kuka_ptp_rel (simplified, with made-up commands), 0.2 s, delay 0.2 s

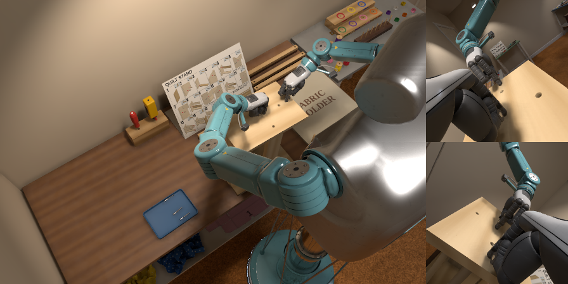R joints 44 37 -67 65 -58 58 92, 422 -143 1205, -7 33 -94, 9 94 33, 0, tips 21 44 80, 17 46 124, 6 44 75. L joints 54 17 -86 61 -56 39 104, 427 -34 1206, -6 -33 -94, -8 94 -33, 0, tips 21 -44 80, 17 -47 124, 6 -43 75. Torso joints 737. Base. Camera -163 575 2397, 43 -28 -86, -57 -82 -2

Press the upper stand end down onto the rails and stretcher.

R: PTP_REL {A1 0.47, A2 1.85, A3 -0.31, A4 4.00, A5 -0.56, A6 -1.00, A7 2.62}
R: SET_index({index_x -0.2, index_y 1.1, index_z 0.4})
L: PTP_REL {A1 1.40, A2 2.06, A3 -1.32, A4 4.65, A5 -0.98, A6 -1.64, A7 3.33}
